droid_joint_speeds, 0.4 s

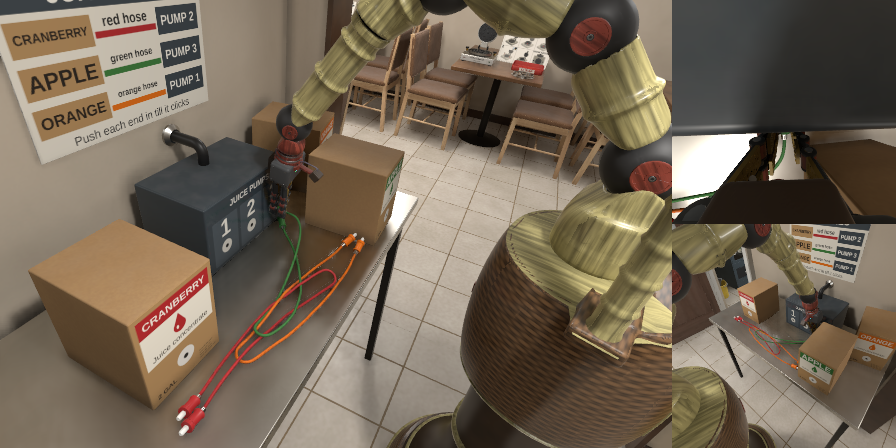R joints -15 42 26 77 -20 24 13, 729 145 69, 24 -9 -97, 32 -93 16, 19. Torso joints 362. Base. Camera 35 769 686, 51 -64 -58, -74 -67 9

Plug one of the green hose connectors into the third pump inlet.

[0.00, 0.01, 0.00, -0.01, 0.00, 0.00, 0.00, 0.75, 0.000, 0.000, 0.000, 0.000]
